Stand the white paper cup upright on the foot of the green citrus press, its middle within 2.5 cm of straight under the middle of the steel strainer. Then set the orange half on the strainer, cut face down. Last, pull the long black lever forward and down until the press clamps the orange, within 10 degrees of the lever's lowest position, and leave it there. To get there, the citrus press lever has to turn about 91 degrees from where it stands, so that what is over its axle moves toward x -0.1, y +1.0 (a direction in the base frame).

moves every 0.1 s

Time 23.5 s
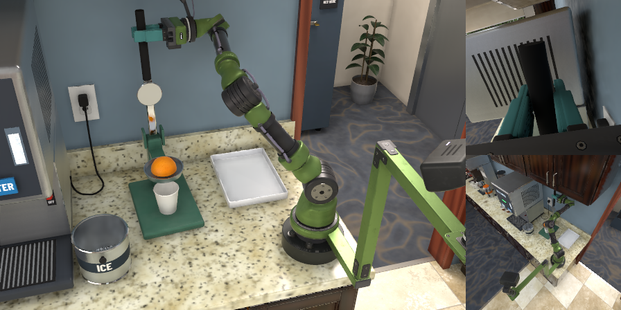C535 R435633578405497469469504595028e505648521

R510502456513497509500e516488463
R511505452515496510500e521488462
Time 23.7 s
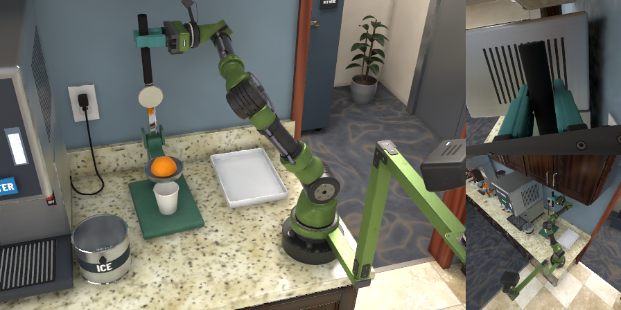C535 R437633572405494468468496595028e509645513

R512508450515495511500e522490463
R512511450515495511500e522492466
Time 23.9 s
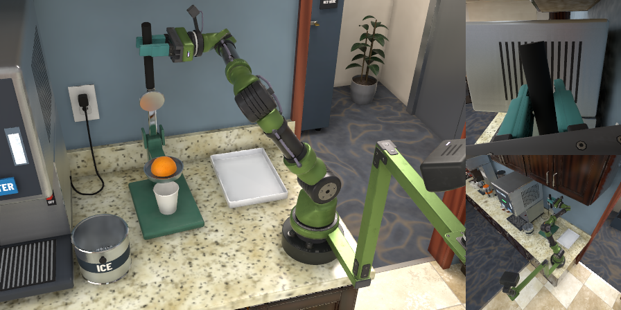C535 R441634560407490464467480592029e514643505

R512515451516495510497e522494469
R512518453516495510500e522496473
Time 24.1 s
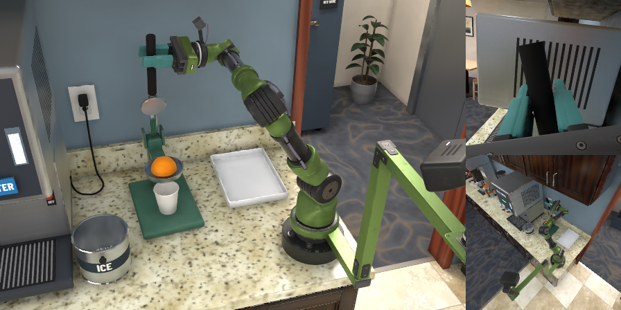C535 R444637550409487460466467588029e518642498

R512522454516494510500e521497477
R512525455517494510500
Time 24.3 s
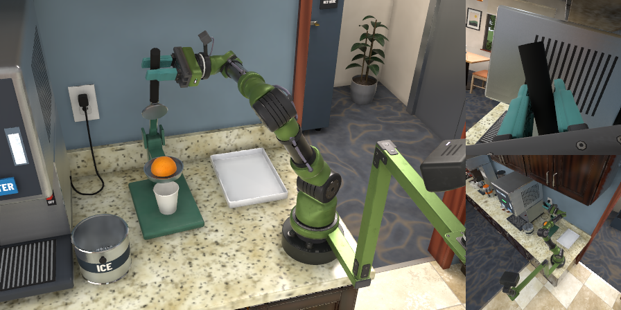C535 R447642540412485456467454582029e523641493

R512529457517494509500
R512531459517493509500
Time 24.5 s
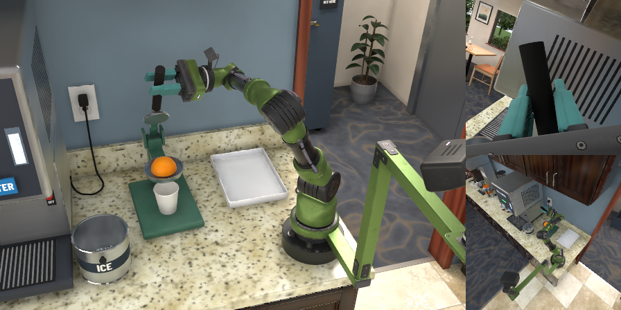C535 R450647532414485451467442575029e527640489

R511534462517493509500
R510537464517493508500
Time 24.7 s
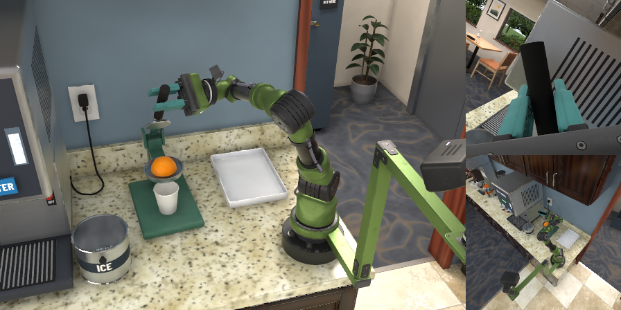C535 R452654524418485445469431566029e532639489

R510540466517493508500
R509542468517493508500
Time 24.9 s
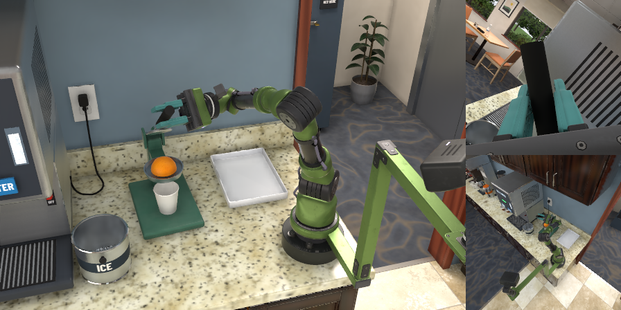C535 R455663517421488440470422555029e535637490

R508545472517493507500
R508547475517493506500
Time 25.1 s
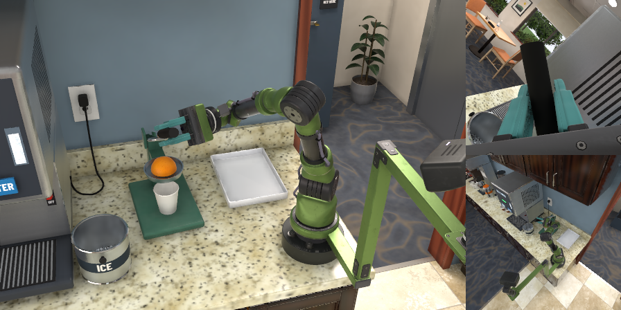C535 R456670512423490436472416547029e537636494

R507549479518493506500e493495523
R506549482517493506500e483500517
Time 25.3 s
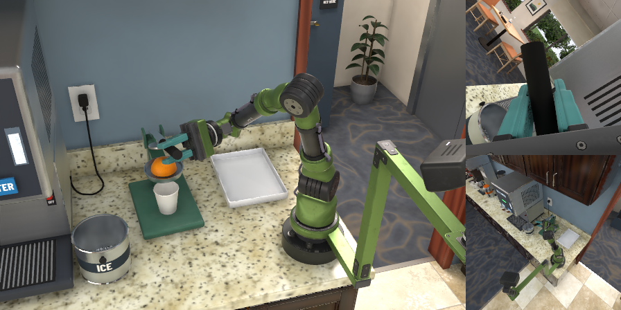C535 R458682506428496431475408531029e536634499

R505548486516493505507e474506509
R504546489516494504500e470510502
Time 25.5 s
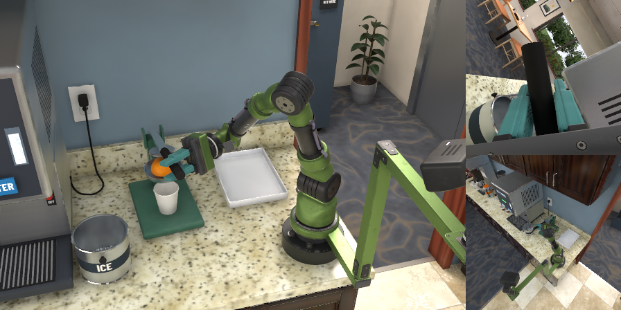C535 R459692504431502427478404518029e530636501

R503537493512495503500e474511499
R502525495508496502500
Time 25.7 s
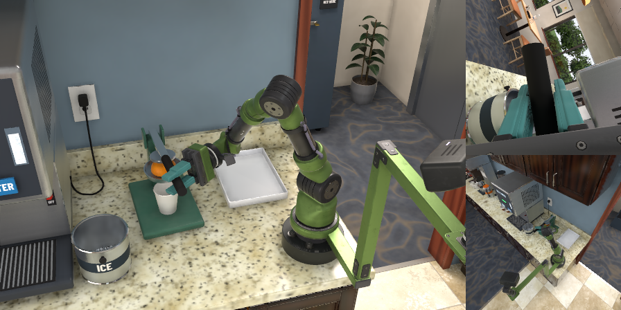C535 R460701502434507426480402508029e524638501

R501513497505498500500
hold
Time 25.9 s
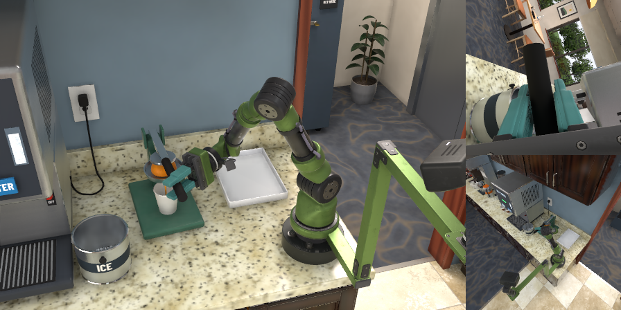C535 R460703502434509425481402505029e523639501

hold
R500502498500499500500
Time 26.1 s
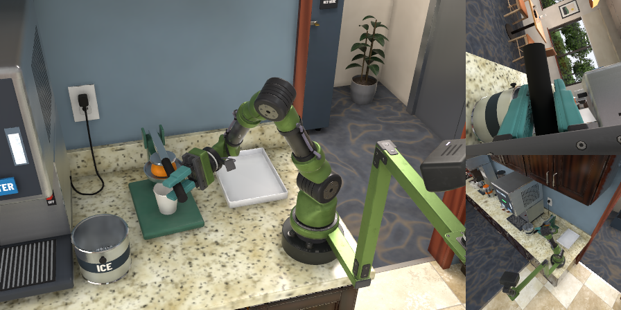C535 R460703502434510425481402504029e523639501

hold
hold
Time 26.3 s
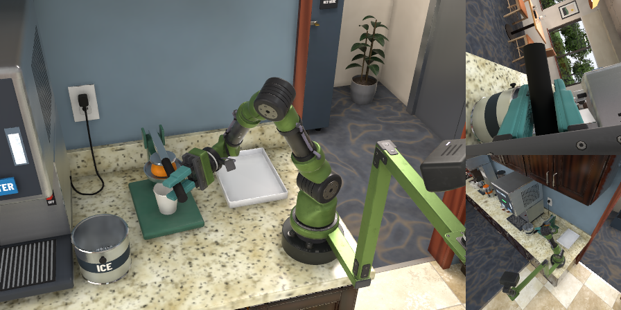C535 R460703502435510425481402504029e522639501

R500501498500499499538
R500500498
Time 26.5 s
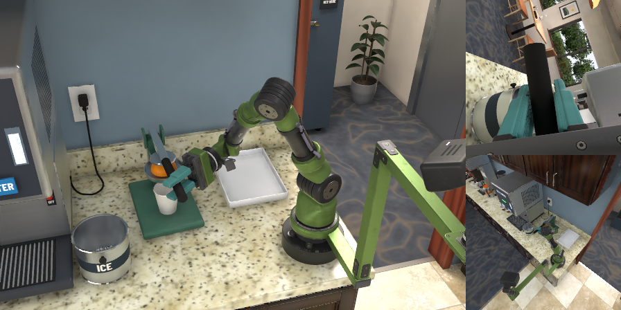C535 R460703502435510425481402504029e523639501

hold
R501500500
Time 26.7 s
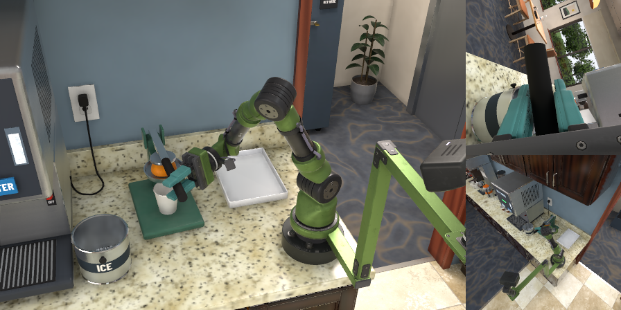C535 R460703502435510424480402503037e523639501

R507499506
R514497516
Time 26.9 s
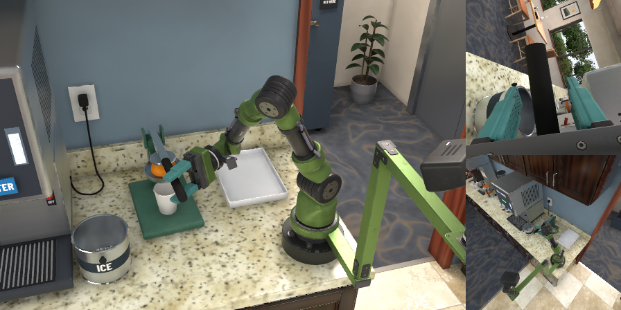C535 R462703504435510424480402503065e523638502

R521496524
R524496528
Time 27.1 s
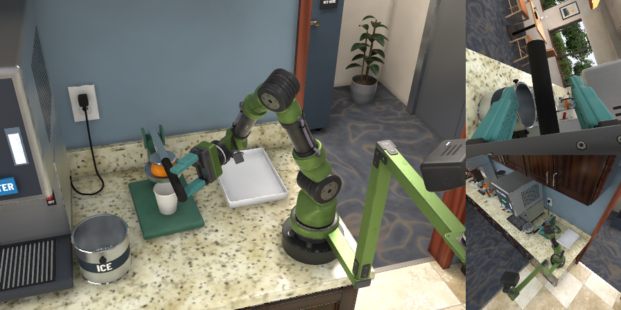C535 R465702508435510424480402504067e525636507

R521497524
R515498517
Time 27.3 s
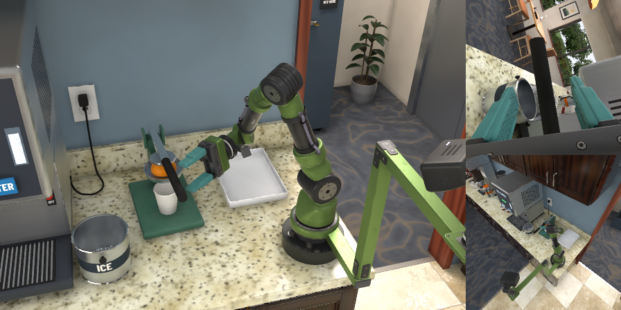C535 R471702514435510425480402504067e527635512

R508499509
hold
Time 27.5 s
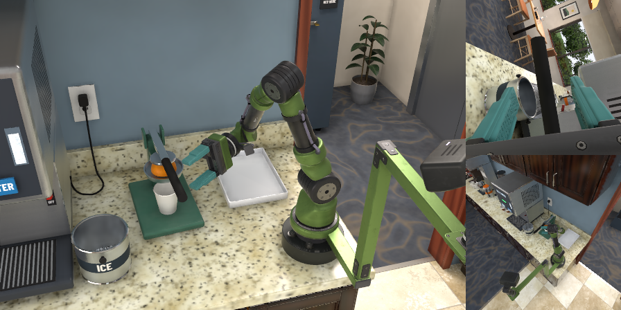C535 R472701516435510424480402504067e528635514

hold
hold
